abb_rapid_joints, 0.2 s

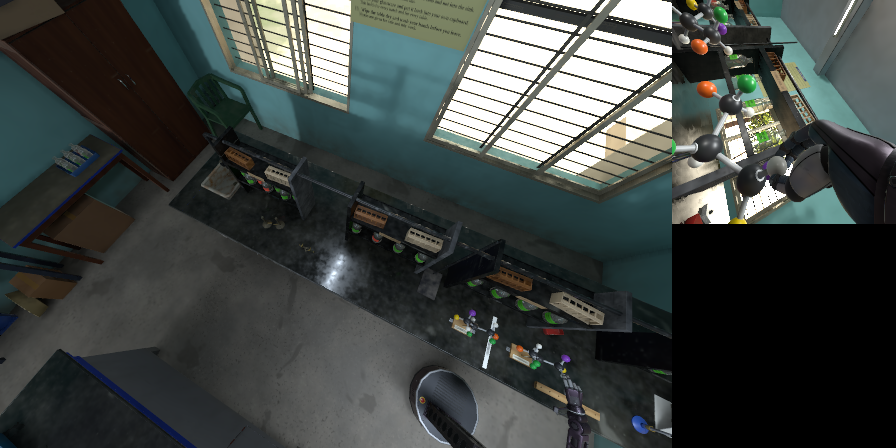R joints -5 15 -14 118 33 -17 -49, 486 -69 236, 87 9 -48, 33 62 71, 16, tips 12 26 104, 19 56 105, 5 53 104, -9 36 47, -18 35 43. Torso joints 873. Base. Camera 65 1115 1694, 32 22 -92, 54 -84 -1
MoveAbsJ [-5.3,15.4,-14.5,118.0,33.3,-16.8,-48.6], vmax, fine, tool0;
g_MoveTo 15.6;
Set_thumb [11.7,26.0,103.5];
Set_index [19.4,55.8,105.4];
Set_middle [5.0,52.7,104.4];
Set_ring [-8.8,35.9,46.8];
Set_little [-18.4,35.3,42.8];
Set_torso [872.8];
Set_base [0.0,0.0,0.0];

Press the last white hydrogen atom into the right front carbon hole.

MoveAbsJ [-3.1,15.5,-15.2,114.6,33.8,-16.1,-48.7], vmax, fine, tool0;
g_MoveTo 0.6;
Set_thumb [16.5,54.9,90.6];
Set_index [17.3,37.7,99.3];
Set_middle [4.7,39.6,98.3];
Set_ring [-9.0,36.0,46.5];
Set_little [-17.8,34.6,42.6];
Set_base [0.1,0.0,0.0];
